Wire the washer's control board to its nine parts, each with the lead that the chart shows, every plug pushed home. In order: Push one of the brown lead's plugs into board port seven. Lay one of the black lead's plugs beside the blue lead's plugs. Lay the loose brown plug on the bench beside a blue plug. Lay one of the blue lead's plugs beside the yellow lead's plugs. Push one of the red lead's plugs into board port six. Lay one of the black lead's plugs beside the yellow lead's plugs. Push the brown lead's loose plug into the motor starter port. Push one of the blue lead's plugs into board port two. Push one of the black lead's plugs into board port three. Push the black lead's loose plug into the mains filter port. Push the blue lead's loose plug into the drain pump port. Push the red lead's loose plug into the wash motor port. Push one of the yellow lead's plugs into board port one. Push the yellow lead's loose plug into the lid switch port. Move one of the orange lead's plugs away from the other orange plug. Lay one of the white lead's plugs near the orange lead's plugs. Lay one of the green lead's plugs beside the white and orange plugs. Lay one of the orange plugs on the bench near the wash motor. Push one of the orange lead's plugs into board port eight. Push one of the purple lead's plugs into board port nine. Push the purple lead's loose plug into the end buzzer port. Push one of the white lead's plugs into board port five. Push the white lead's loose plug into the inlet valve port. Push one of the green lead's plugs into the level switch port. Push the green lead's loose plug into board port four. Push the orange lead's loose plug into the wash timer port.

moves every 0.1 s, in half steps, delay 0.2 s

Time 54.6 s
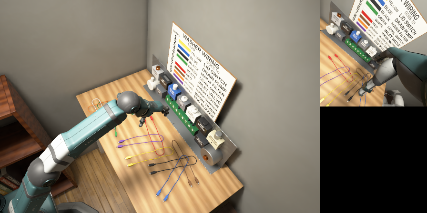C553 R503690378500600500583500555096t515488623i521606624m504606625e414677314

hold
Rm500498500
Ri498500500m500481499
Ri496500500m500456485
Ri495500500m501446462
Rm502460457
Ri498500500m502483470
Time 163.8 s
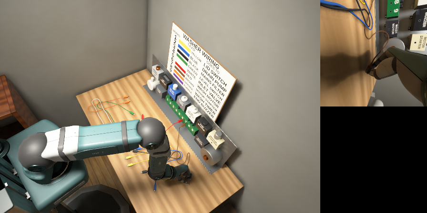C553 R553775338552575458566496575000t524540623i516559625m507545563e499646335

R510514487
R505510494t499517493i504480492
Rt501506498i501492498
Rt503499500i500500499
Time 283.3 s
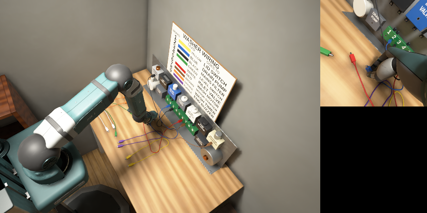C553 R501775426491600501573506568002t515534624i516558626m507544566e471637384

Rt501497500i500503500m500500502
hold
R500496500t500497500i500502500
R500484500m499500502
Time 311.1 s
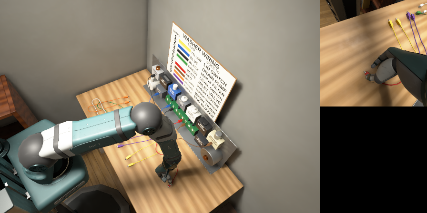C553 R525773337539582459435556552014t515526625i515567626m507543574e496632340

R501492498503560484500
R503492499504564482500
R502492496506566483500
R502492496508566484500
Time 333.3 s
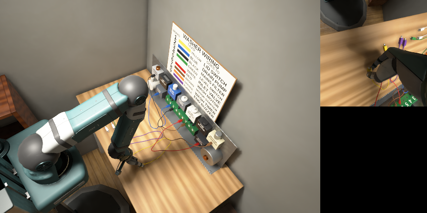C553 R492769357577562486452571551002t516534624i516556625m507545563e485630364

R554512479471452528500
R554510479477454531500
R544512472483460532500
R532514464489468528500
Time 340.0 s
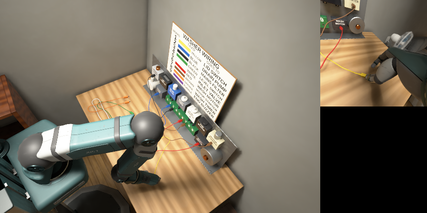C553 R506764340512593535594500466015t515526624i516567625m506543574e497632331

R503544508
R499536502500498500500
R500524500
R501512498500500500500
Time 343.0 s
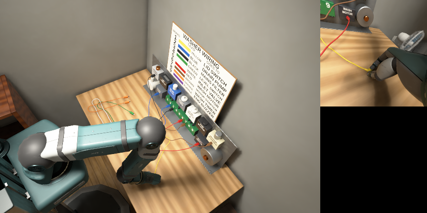C553 R508777343508595531597500475000t516537624i516559626m507545563e499643334

R505500504477470502500t500507498i501493498
R505498504477470502500t500506498i501494498m500500501
R503500504479470501500
R503500504478470499500
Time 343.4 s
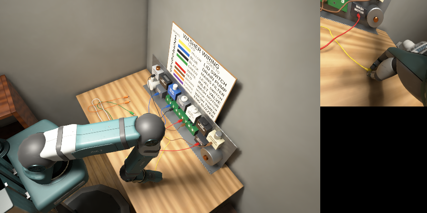C553 R509777343503598519600499491000t516536624i516559625m507545563e499640335

R502500505478470499500i501494499m500500501
R502500505479470497500m500499502
R502502505479470497500t500505499
R502502505480470495500
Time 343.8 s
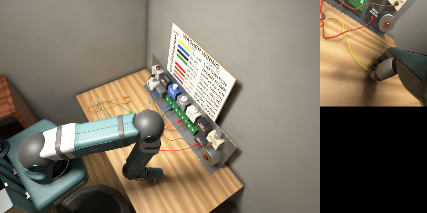C553 R509777343500600504599499513001t516536624i516559625m507545564e498638337

R502502505479468492500
R500502504479468492500
R500502504480470491500
R498502504480470491500
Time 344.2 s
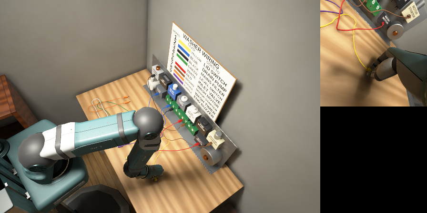C553 R510777344506599488592499538001t516536624i516559626m507544565e497638340

R497502505481470489500
R497502505482472487500
R497502505483472485500
R498504504481472484500
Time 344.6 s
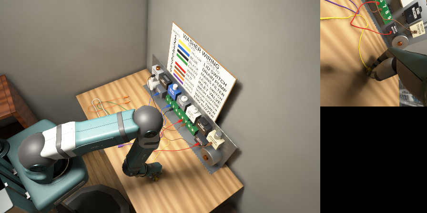C553 R510777344517596476582500557001t516536625i516559626m507544565e497640342

R498504504482472483500
R498504504483474481500
R496504503481474480500
R495504502482476478500
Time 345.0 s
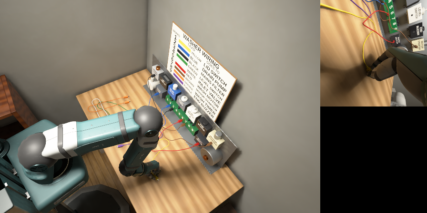C553 R510777345532590469570500571001t516536625i516559626m507544565e497643344

R495506502482478476500
R496506503485480475500
R497506501486484478500
R497508501490488484500
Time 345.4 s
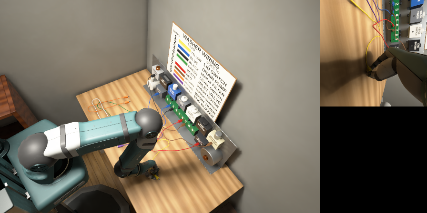C553 R510777345553577465555500584001t516536625i516559626m507544565e497652346

R497508501495494491500
R500506500
hold
hold
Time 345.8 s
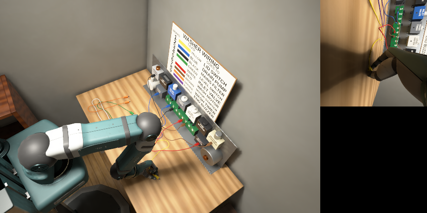C553 R510778345563570465549500587000t515536624i516558626m507544565e497657347

Rt501507498i501492497m500500501
R500504500t502515495i503485494
Rt503523490i505477489
R498500499t503524490i505476489m500501498
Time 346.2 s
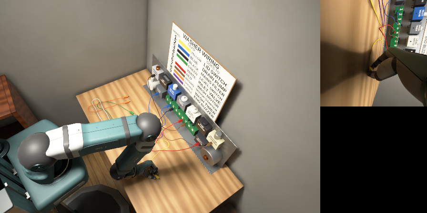C553 R510778345563569465549499587000t515537624i516558625m507544566e497657347

R493484501499498502500
R484464506497494501500m500501498
R463450518492486503500m500500498
R444446531488476503500
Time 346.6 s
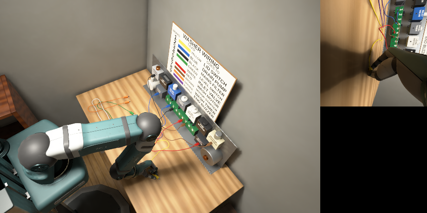C553 R509776346563569465548500588000t515538624i516557625m507545564e497654348

R435454553483464503500
R437466574480456504500
R443478588480452504500
R447486594479450503500
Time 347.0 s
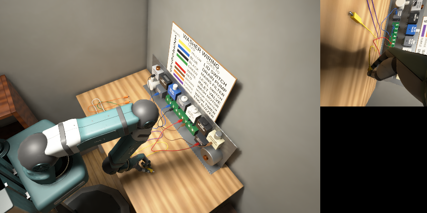C553 R499767352567568470533508594000t515537624i516558625m507545563e493646356

R448490597479448503500
R449490600479448501500
R454488602480450500500
R464488605480454500500
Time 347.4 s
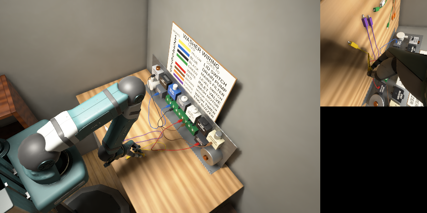C553 R489763372574566485498524597000t515537624i516558625m507545563e480638374

R476490608483458499500
R488490609483462499500
R501490611483468499500
R509488613486472498500
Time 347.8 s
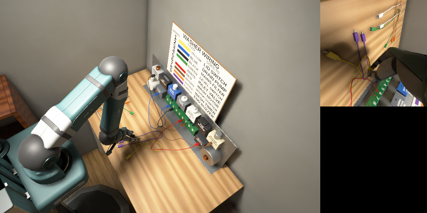C553 R481761396577564503464539585000t515537624i516558625m507545563e462625386

R513488610486474498500
R515490609486476498500
R522492608486480498500
R535494605488484497500
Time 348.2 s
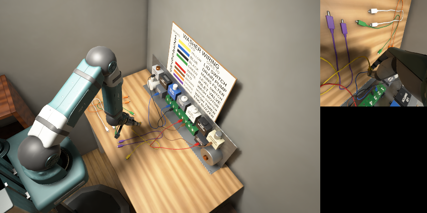C553 R484758419577563511449549571000t515537624i516558625m507545563e455621389

R551500593492492498500
R568508581
R577512567498504499500
R578514554500508500500
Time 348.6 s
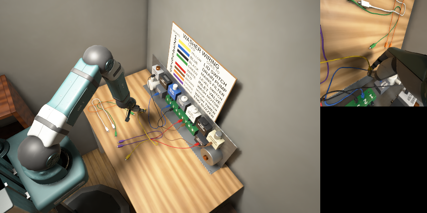C553 R493758440577563514444555562000t515537624i516558625m507545563e456626391

R575516542500508500500
R568516534500508500500
R554512526t503526489
R539508521503504499500
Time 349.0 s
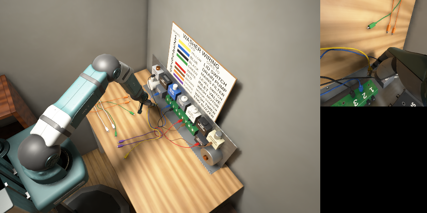C553 R510761451577563509447556564000t515537624i516558625m507545563e461636391

R530506516503504499500
R524506514
R515504509
R505500503500500500500
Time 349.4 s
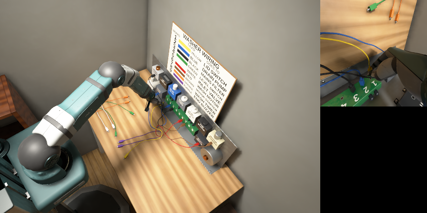C553 R518763455578563507449555566000t515537624i516558625m507545563e464642391

hold
hold
hold
hold
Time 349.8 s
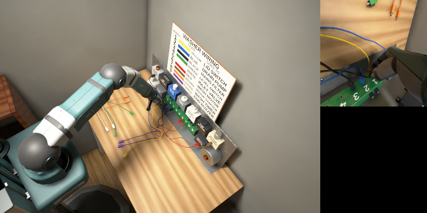C553 R519763455578563507449556566000t514537624i516558625m507545563e464643391

hold
hold
hold
hold
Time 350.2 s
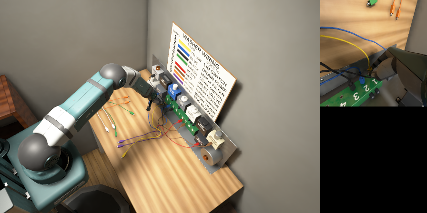C553 R519763455578562507449556566000t514537624i516558625m507545563e464643391

hold
hold
hold
R503500504503502499500
R506502505504504500500
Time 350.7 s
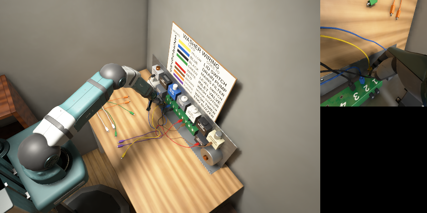C553 R519763455578563507449556566000t514537624i516558625m507545563e464643391

R507502503504504500500
R507500503
R508498506
R508500506
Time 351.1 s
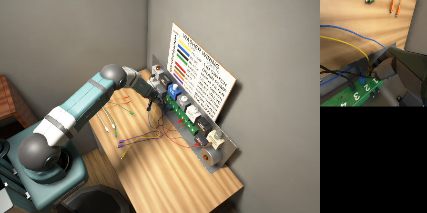C553 R521763456578562507451554568000t514537624i516558625m507545563e464644391

R509500504
R513500506500502500500
R514500509
R517500510
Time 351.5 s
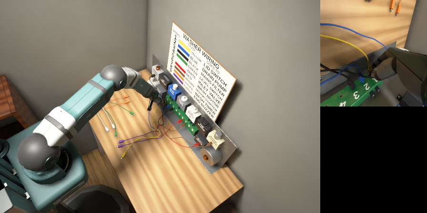C553 R522763456578562507451554568000t515537624i516558625m507545563e464644391

R518500509
R520500509
R522500510
R518500509
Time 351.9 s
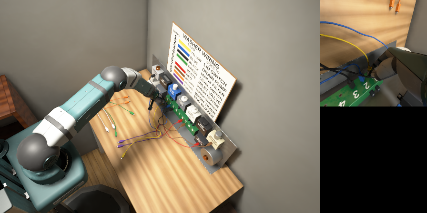C553 R523763458578562506451554569000t515538624i516558625m507545563e465646391

R518500509
R519500507503502499500
hold
R519500507
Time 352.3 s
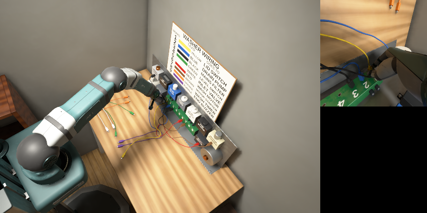C553 R523763458578563506451554568000t516538624i516558625m507545563e465646391

hold
R509500504500500500500
R501500503t502524489
R501502503t501517493i503481492m500500502
Rt500502498i501495497m500500504
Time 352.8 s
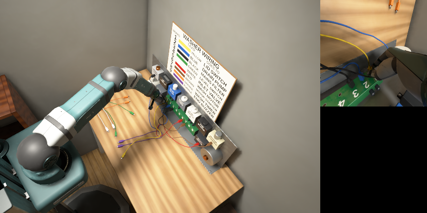C553 R523763458578563506451554569000t516538624i516559626m507545563e465646391

R504500502t500492500i500505500m500498508
Rt500491500i500506500m499499509
R502500501t499491501i499506501
Rt499493501i499503500m500500502
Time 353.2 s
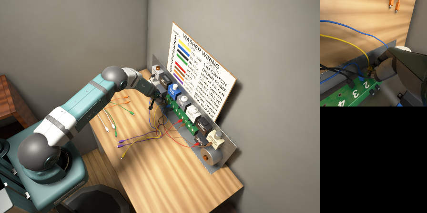C553 R524763458578563506452554569005t515533624i516563625m507543571e465646391

Rt500495501m500500501
R496500498i500499500m500500501
R484492492500498500500
R468482487500496500500t501499500
